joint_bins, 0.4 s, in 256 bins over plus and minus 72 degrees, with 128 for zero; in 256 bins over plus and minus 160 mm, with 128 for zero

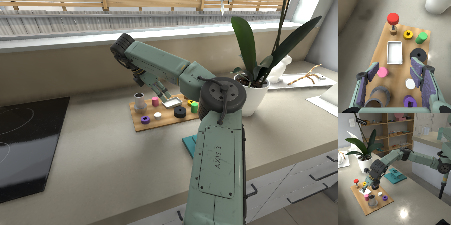R joints 7 108 -88 74 -103 107 104, 824 231 91, 39 -35 -85, -66 -75 0, 78. Torso joints 612. Base. Head 16 37. Camera 239 24 455, 77 22 -61, 27 -96 0

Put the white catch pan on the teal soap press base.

131 123 125 129 125 122 128 165 128 128 128 128 128 128
